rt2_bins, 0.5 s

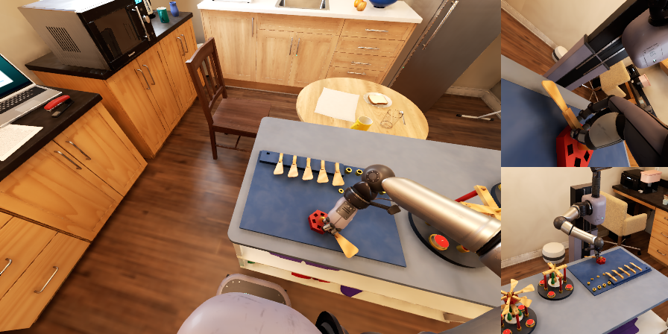R 352 -184 50, 4 7 -100, -83 56 1, 6, tips 13 29 105, 20 49 105, 1 46 105, -9 36 47. Base. Camera 122 14 606, 58 14 -81, 23 -97 0

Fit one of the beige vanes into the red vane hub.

0 131 127 128 129 129 137 219 127 107 135 129 137 130 128 142 134 128 128 128 128 128 128
